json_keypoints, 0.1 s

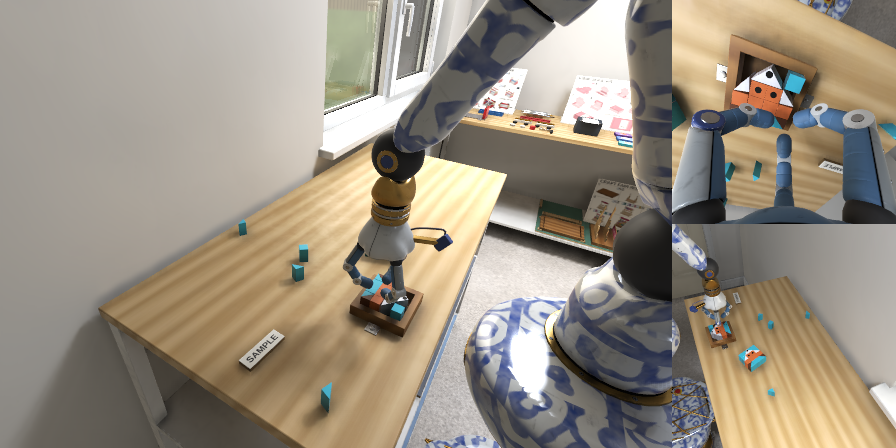R 394 20 67, -1 -1 -100, 19 98 -1, 24, tips 0 -21 133, 17 10 133, -17 10 132. Base. Camera 247 479 489, 40 -75 -52, -87 -50 5
{"arm": {"points": [395.7, 20.6, 187.3, 389.8, -2.1, 67.6, 398.3, 41.6, 67.1], "thumb": [0.0, -20.5, 132.5], "index": [17.5, 9.7, 132.6], "middle": [-17.4, 10.2, 132.2]}, "base": [0.0, 0.0, 0.000]}

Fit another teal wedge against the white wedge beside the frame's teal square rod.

{"arm": {"points": [451.9, 19.9, 192.3, 450.2, -2.9, 72.4, 452.3, 41.2, 72.1], "thumb": [0.0, -20.3, 132.6], "index": [17.1, 9.2, 132.4], "middle": [-17.4, 10.0, 132.2]}}
